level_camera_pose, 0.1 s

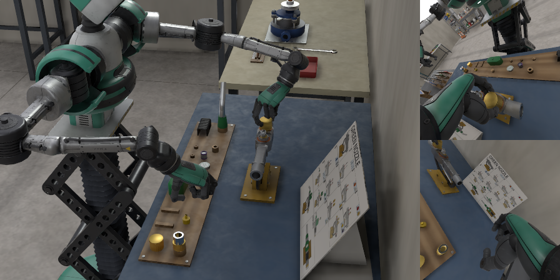R -69 925 1201, 0 100 -1, 97 0 23, 27, tips 16 17 107, 16 76 107, 6 44 74, -10 40 66, -21 39 60. L 155 986 1703, -3 100 1, 86 2 51, 33, tips 16 -23 124, 24 -71 126, 6 -72 125, -10 -42 56, -22 -41 51. Base. Camera 1969, -2 53 85, 100 3 0
R483731550500600499597500523027t500500500i500500500m500500500r500500500l500500500 L539747676497600501586502551033t500500500i500500500m500500500r500500500l500500500 B500500500

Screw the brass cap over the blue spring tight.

Rt499500500 L539747676498600502590501544018t500471490i498517496m500516495
